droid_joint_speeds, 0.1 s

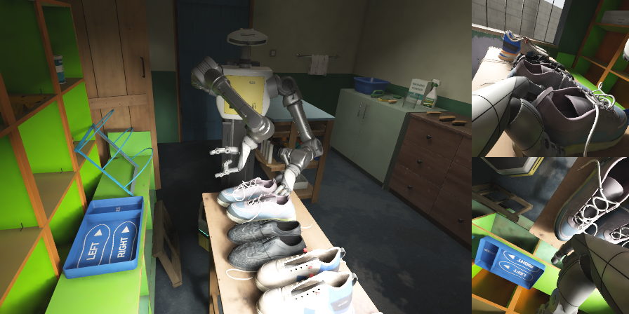R joints 107 18 -121 58 -79 88 138, 662 -141 387, 11 -97 -21, 5 22 -97, 58, tips 10 0 134, 16 102 136, 7 47 80, -11 43 71. L joints 20 28 -30 108 35 -47 64, 647 78 237, 6 -77 -63, -100 -7 -2, 66, tips 12 -7 134, 28 -89 135, 9 -90 135, -10 -93 131. Torso joints 685. Base. Camera 1611 -123 869, -90 6 -43, 4 100 5

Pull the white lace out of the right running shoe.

[0.00, 0.02, 0.02, 0.00, 0.02, -0.01, -0.03, 0.44, 0.000, 0.000, 0.000, 0.000, 0.000, 0.000, 0.000, 0.000, 0.000, 0.000, 0.000, 0.000, 0.00, 0.00, 0.00, 0.00, 0.00, 0.00, 0.00, 0.51, 0.000, 0.000, 0.000, 0.000, 0.000, 0.000, 0.000, 0.000, 0.000, 0.000, 0.000, 0.000, 0.000, 0.000, 0.000, 0.00]
